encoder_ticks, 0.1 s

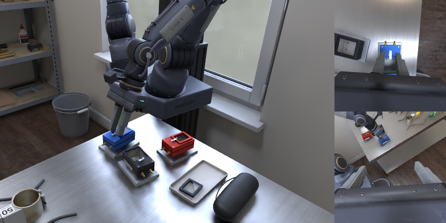R joints -42 -5 -14 101 19 62 132, 350 -23 363, 18 72 -67, 94 -32 -8, 110. L joints 77 11 58 123 -49 28 22, 404 365 69, 40 5 -92, 13 -99 0, 22. Torso joints 453. Camera 749 998 536, -56 -67 -49, -79 61 6
1566,1988,1894,3202,2261,2753,3546,110,2919,2177,2711,3450,1487,2365,2296,22,453

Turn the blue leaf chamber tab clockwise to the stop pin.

1566,1988,1894,3201,2261,2753,3546,110,2917,2177,2709,3449,1484,2365,2298,37,453
